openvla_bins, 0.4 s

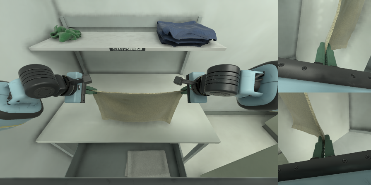R 211 -6 473, -3 11 99, 0 -99 11, 4. L -213 -6 470, 26 11 96, 0 99 -12, 3. Base. Head 0 43. Camera 1414, 0 -73 -68

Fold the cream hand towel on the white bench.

128 132 156 128 128 129 14 128 133 157 129 127 127 0 128 128 128 128 128
